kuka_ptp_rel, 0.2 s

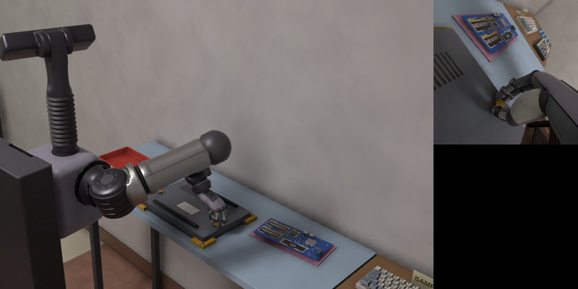R joints 112 28 44 104 86 86 -22, 464 -171 41, 0 0 -100, 4 -100 0, 9, tips 13 28 104, 20 49 105, 6 51 105, -8 34 49. Torso joints 743. Base. Camera -658 -1067 991, 70 57 -43, 64 -77 3

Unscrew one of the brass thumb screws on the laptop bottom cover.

PTP_REL {A1 4.82, A2 4.86, A3 -5.62, A4 9.62, A5 -16.09, A6 -9.96, A7 -13.30}
GRIP(0.0)
